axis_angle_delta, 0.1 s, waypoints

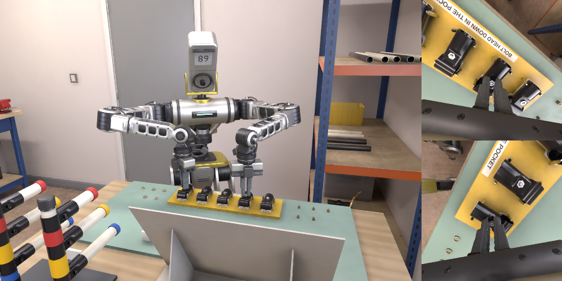R 389 -130 70, 0 0 -100, 95 32 0, 9. L 502 82 70, 0 0 -100, 8 100 0, 9. Base. Camera 1484 -220 582, -94 17 -29, 18 98 -2

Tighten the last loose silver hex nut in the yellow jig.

right position: 0.1 0.0 0.0; rotation: 0.00 0.00 -1.00 22.4; gripper: 1.9
left position: 0.0 0.0 0.0; rotation: 0.00 0.00 -1.00 22.8; gripper: 1.9
base: 0.0 0.0 0.0
